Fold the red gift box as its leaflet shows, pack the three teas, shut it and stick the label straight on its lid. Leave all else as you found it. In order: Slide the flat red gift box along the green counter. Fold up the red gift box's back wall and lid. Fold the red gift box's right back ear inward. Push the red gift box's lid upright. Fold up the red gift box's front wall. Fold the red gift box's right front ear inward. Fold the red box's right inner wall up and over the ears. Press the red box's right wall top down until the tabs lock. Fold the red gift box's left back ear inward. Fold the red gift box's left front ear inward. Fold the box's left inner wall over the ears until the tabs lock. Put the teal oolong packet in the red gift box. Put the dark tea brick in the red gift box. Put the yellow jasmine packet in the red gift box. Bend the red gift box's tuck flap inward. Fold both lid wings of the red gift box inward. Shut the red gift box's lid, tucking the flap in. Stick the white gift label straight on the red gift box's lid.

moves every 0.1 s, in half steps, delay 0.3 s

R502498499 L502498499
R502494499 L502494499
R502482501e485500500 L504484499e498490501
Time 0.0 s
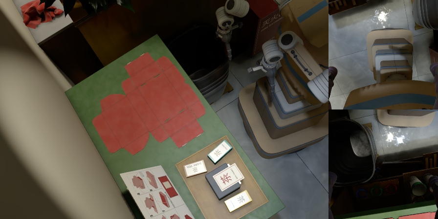C569 R518886468500600500532500405126t500426646i500574647e540807519 L559867415500600500468500595126t500575646i500426647e599798373

R504470501e479496500 L504472501e494476500
R504460499e480484498 L502460501e496464501
R504450499e485476495 L502450501e500458506
R502444499e490472493 L504444499e502456507
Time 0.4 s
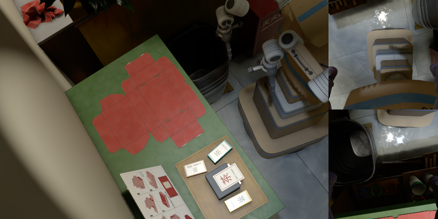C569 R518884468500600500532500405126t500426646i500574647e539807520 L559865415500600500468500595126t500575646i500426647e599797373

R502450501e494468494 L504450499e501458504
R502454499e499462496 L502454499e499460504
R502456499e501460496 L502456499e497462503
R502454499e501458496 L502456499e498460501
